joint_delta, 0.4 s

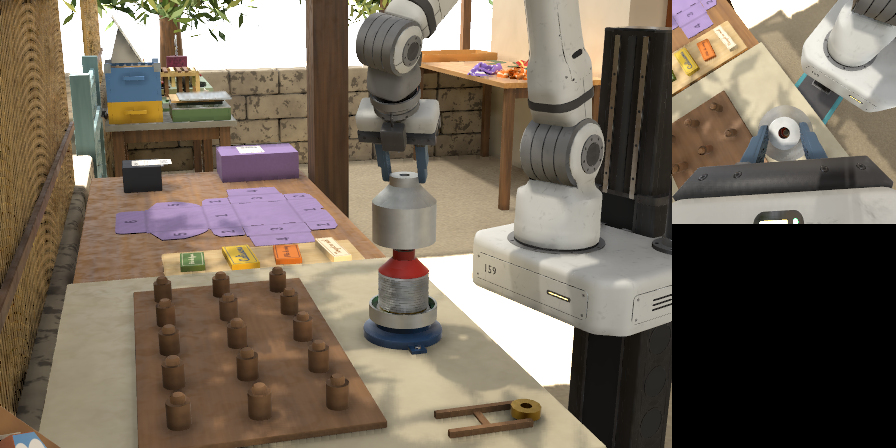R joints -10 10 118 -15 79 -25, 392 -2 250, -38 -32 -87, -66 76 0, 43. Torso joints 509. Camera 1128 961 511, -52 -81 -27, -84 54 -1

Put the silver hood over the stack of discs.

R501533531498434515489
